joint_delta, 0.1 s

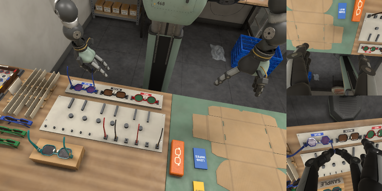R joints 108 74 -118 123 -76 8 49, 385 -341 166, -9 15 -99, 2 99 15, 0, tips 0 -8 144, 23 77 145, 0 7 146, -23 81 144. L joints 137 46 -131 113 -75 27 -121, 486 290 327, 0 0 -100, 0 -100 0, 126, tips 0 76 145, 23 -74 147, 0 -74 147, -23 -74 147. Torso joints 780. Base. Camera 991 -34 815, -61 -4 -79, -16 98 8

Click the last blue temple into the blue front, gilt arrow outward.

R499496501499501501503501t500525485i500500500m500463473r500500500 B500500500
